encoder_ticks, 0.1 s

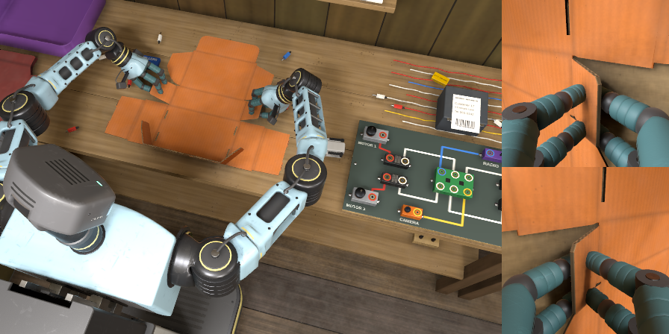R joints 77 32 -89 49 -55 70 95, 608 -163 29, 1 62 -78, -1 78 62, 0, tips 19 -6 130, 19 7 130, -19 6 130, -19 -7 131. L joints 74 29 -80 46 -63 73 96, 611 146 30, -1 -62 -78, 3 78 -62, 0, tips 19 7 130, 19 -6 130, -19 -5 130, -19 7 131. Torso joints 613. Base. Camera -65 -378 1181, 38 14 -91, 26 -96 -4
2926,2416,1033,2602,1423,2844,3131,0,19,-6,130,19,7,130,-19,6,130,-19,-7,131,2887,2374,1137,2569,1330,2882,3144,0,19,7,130,19,-6,130,-19,-5,130,-19,7,131,613,0,0,2048

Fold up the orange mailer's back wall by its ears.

2909,2446,1064,2635,1433,2842,3004,1,19,18,115,19,-26,105,-19,-27,106,-19,27,105,2869,2404,1167,2605,1347,2885,3015,0,19,-15,116,19,28,105,-19,28,105,-19,-27,105,613,0,0,2048
